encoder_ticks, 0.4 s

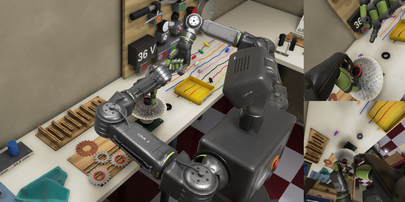R joints 100 61 -89 81 134 -89 117, 485 -237 246, -2 98 -20, -13 -21 -97, 0, tips 33 78 95, 28 110 122, 5 41 64, -10 37 59, -22 37 54. L joints 97 3 -93 89 61 -73 73, 493 -135 142, 1 -3 -100, -94 34 -2, 22, tips 17 -21 106, 16 -73 108, 6 -45 65, -10 -42 57, -22 -41 52. Torso joints 371. Base. Camera -211 768 1067, 47 -62 -63, -77 -64 5
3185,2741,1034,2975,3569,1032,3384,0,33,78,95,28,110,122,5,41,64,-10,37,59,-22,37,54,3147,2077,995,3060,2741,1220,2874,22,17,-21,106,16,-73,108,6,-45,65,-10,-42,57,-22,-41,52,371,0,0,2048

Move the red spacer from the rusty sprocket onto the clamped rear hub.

3184,2742,1034,2975,3568,1033,3383,0,33,78,94,28,110,122,5,40,64,-10,37,60,-22,38,54,3115,2129,1012,3104,2710,1280,2913,8,17,-25,105,18,-67,106,6,-45,65,-11,-42,57,-22,-41,52,372,0,0,2048
